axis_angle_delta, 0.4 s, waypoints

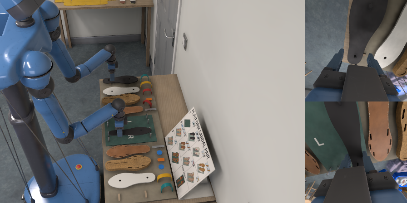R 409 -67 89, 0 -1 -100, -7 -100 1, 39. L 388 476 68, 0 0 -100, 5 -100 0, 74. Base. Camera 378 -1263 1526, 13 70 -70, 99 -14 4

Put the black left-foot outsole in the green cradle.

right position: 0.1 1.2 -0.8; rotation: 0.87 -0.48 -0.07 0.4; gripper: 3.0
left position: 0.0 0.0 0.0
base: 0.0 0.0 0.0
